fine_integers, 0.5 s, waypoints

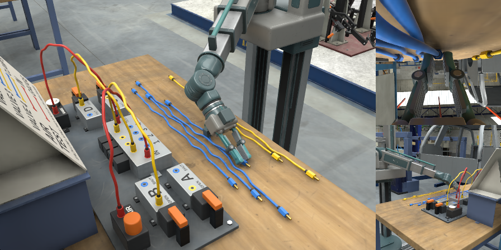R 540 551 21, -4 81 -59, -100 -5 0, 13. Camera 1053 1131 633, -43 -71 -55, -85 53 -3
53958,55140,2123,-17075,16176,8655,1346

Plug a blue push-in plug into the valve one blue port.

58696,51454,11209,-22518,16765,5449,0
